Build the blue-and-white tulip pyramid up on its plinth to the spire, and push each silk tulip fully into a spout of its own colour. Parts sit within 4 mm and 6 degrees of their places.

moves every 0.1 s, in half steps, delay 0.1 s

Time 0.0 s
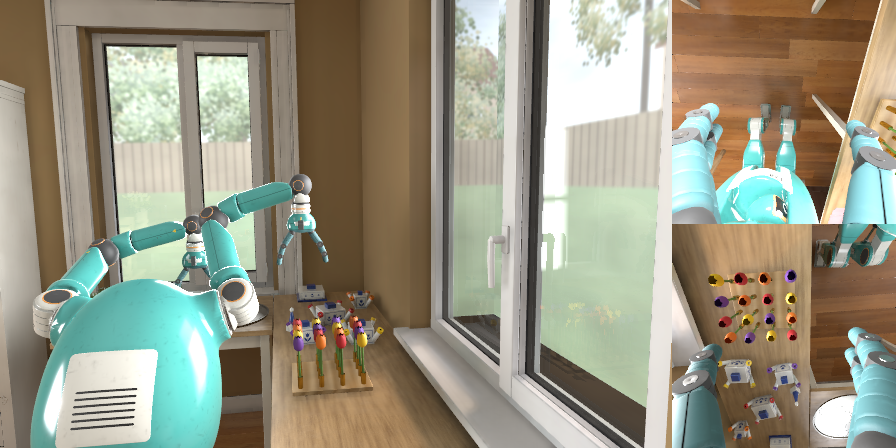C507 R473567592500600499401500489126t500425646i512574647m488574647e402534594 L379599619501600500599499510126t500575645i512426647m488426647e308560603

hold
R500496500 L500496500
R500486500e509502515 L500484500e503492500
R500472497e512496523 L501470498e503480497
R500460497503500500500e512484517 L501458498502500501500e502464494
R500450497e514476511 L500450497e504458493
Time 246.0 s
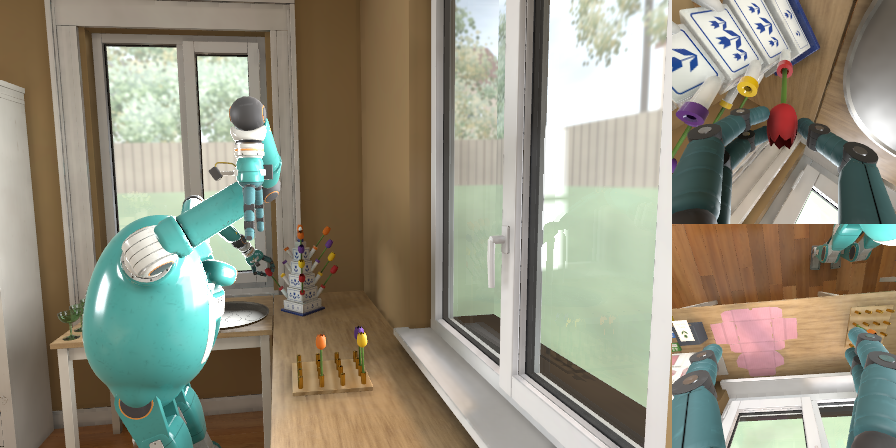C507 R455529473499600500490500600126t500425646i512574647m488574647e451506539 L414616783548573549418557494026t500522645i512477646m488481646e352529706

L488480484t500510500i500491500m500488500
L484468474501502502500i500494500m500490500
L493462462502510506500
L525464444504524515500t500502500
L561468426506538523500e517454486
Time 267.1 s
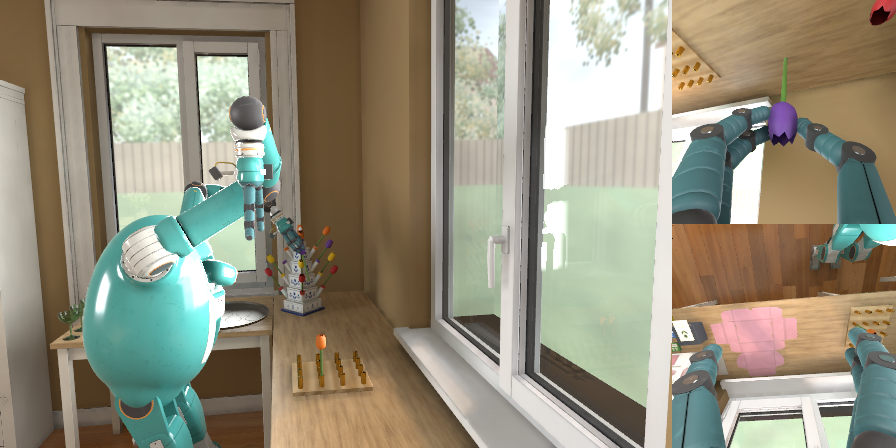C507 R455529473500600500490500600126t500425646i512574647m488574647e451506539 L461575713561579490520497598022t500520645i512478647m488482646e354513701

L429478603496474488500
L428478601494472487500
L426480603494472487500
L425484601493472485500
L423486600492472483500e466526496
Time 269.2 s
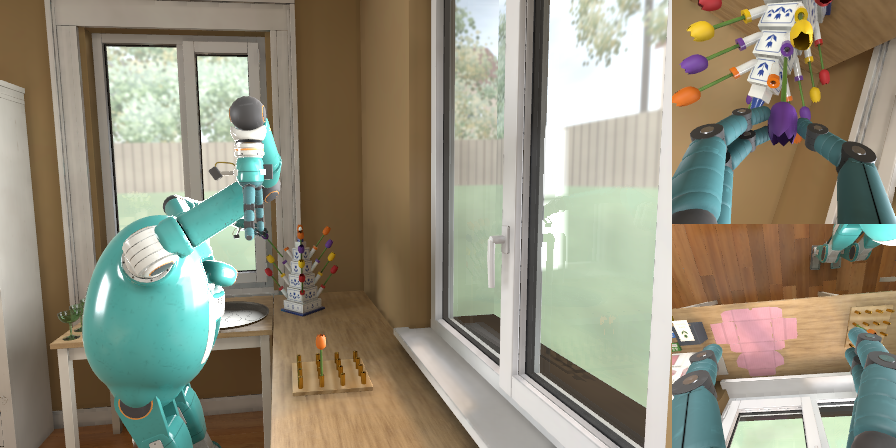C507 R455529473500600500490500600126t500425646i512574647m488574647e451506539 L411570784582550529453529583022t500520645i512479647m488482646e336528699

L514520502
L516522500
L520528502
L524536501
L528538503
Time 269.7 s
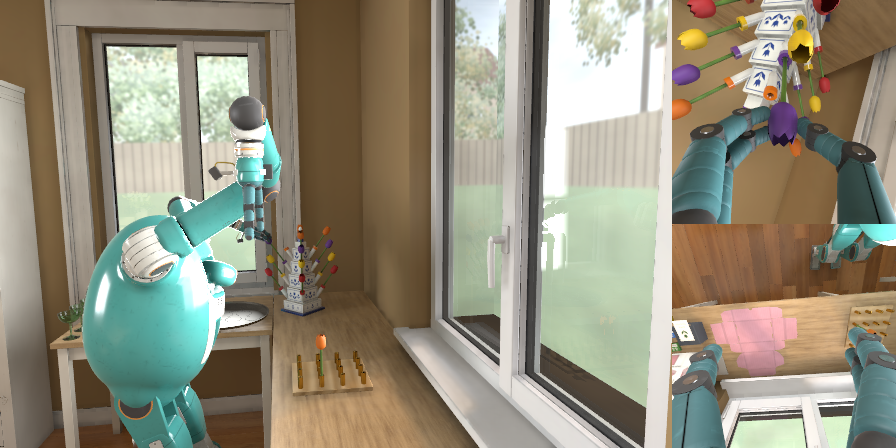C507 R455529473500600500490500600126t500425646i512574647m488574647e451506539 L415577784581551529452528583022t500520645i512479647m488482646e339529701

L527534502
L518522501
hold
hold
hold
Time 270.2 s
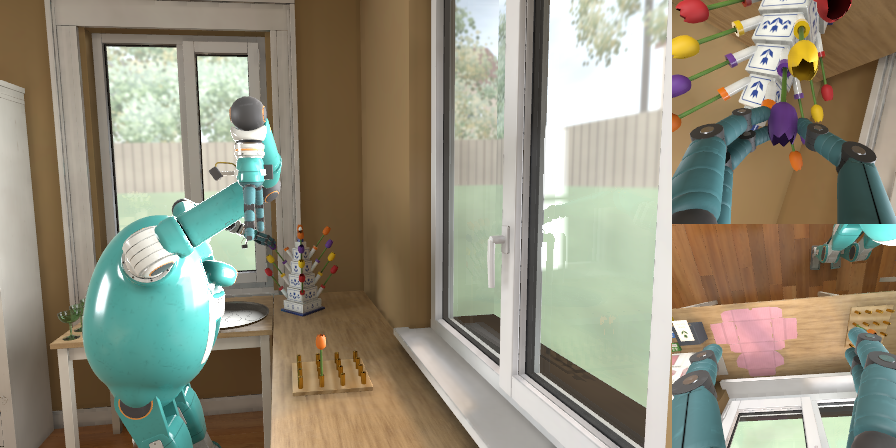C507 R455529473499600500490500600126t500425646i512574647m488574647e451506539 L419583785581551529452529583022t500520645i512479647m488482646e342532703

L503506500
L506506501t500488496i500510497m500509498
Lt500496499i500504499m500503499
L503502500t500501500i500499500m500499500
Lt500502500i500498500m500498500
L500500500t500503500i500497500m500497500
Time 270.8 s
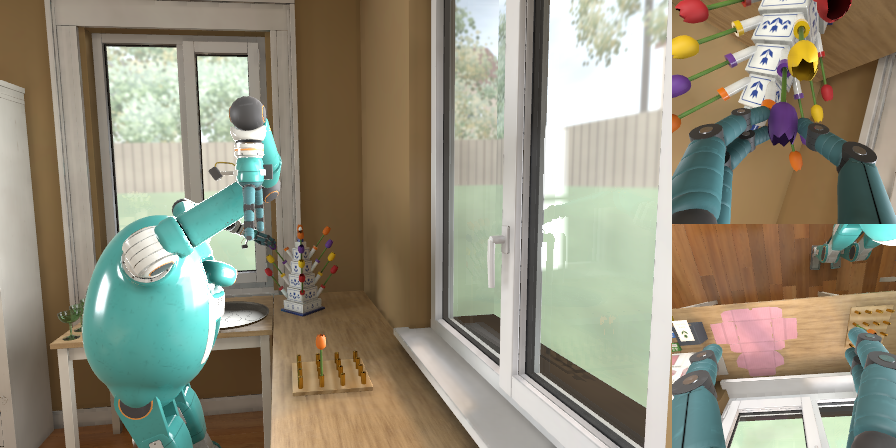C507 R455529473499600500490500600126t500425646i512574647m488574647e451506539 L419583785581551529452528583025t500521645i512477647m488481646e342532703

L489494496t500504500i500496500m500496500
L477488490t500511500i500490500m500489500e473498488
L459476484t500509500i500493500m500491500e460494478
L450468473496500498500i500496500m500493500
L470464447477500493500
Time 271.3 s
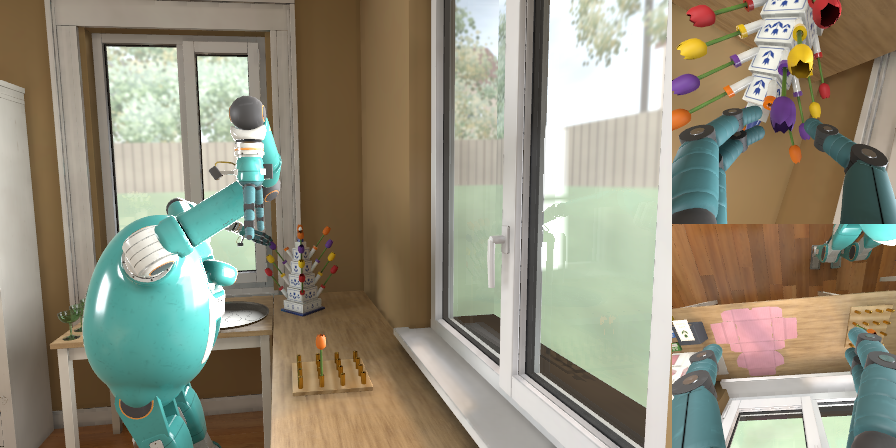C507 R455529473500600500490500600126t500425646i512574647m488574647e451506539 L413579782581551529452529583044t500531645i512469647m488471647e337531700

L502458422458500485500
L536470404448500486500
L563484396443500487500
L577496395444500488500
L579504394447500491500e506488501
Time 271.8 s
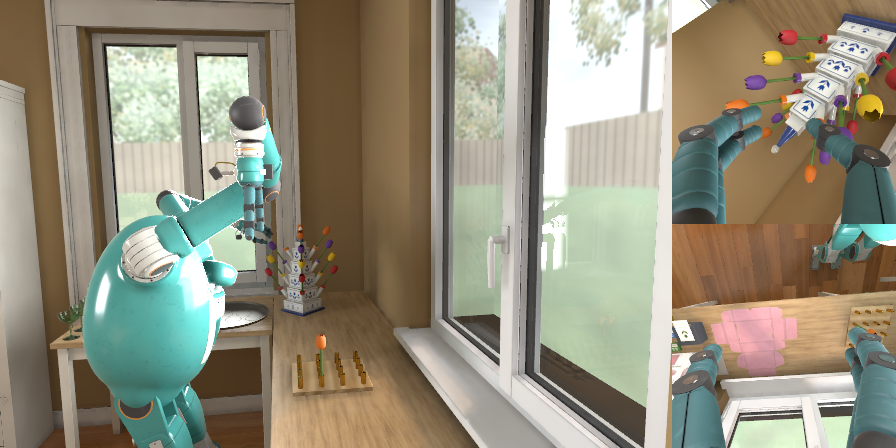C507 R455529473500600500490500600126t500425646i512574647m488574647e451506539 L420572758587549508457566562046t500532645i512469647m488469647e330522693

L576510393449502494500e508494504
L573514393451502496500e513496507
L569520391450502499500e520498512
L565524389449502500500e522502515
L562528389450502502500e525506518
